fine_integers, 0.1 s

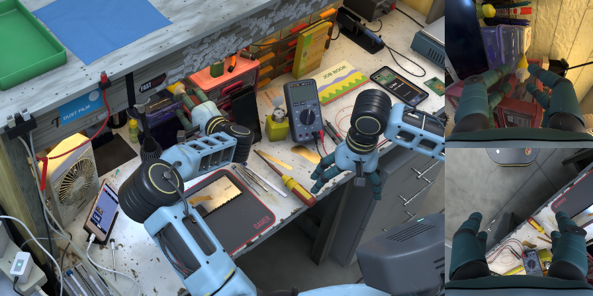R 409 46 195, 0 0 -100, 0 100 0, 112, tips 19 -66 131, 19 66 131, -19 66 131, -19 -66 131. L 643 426 154, 74 63 -25, 19 17 97, 26, tips 19 21 131, 19 -21 131, -19 -21 131, -19 21 131. Camera -345 278 1158, 65 3 -76, 10 -99 4
40887,4622,19534,12,-31405,33,11170,1860,-6583,13116,1857,6568,13122,-1857,6568,13122,-1857,-6568,13122,64343,42551,15391,8983,19500,15048,2557,1861,2124,13090,1857,-2054,13081,-1857,-2075,13088,-1857,2074,13084

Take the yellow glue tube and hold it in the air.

40901,4625,19528,8,-31410,16,11170,1860,-6583,13116,1857,6567,13123,-1857,6567,13123,-1857,-6567,13123,65912,43831,15346,8682,19433,15465,2606,1861,2146,13095,1857,-2091,13091,-1857,-2113,13097,-1857,2142,13094
